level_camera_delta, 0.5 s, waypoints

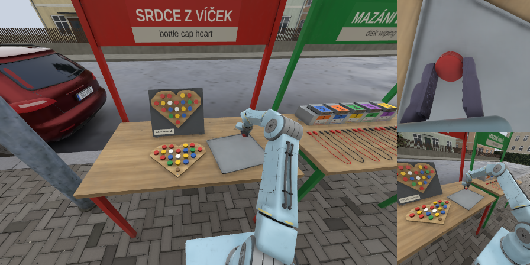R 343 599 738, 22 94 26, 77 -1 -64, 30. Base. Camera 659, 0 62 79, 100 0 0

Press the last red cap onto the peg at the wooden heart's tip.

R330484395500500500470
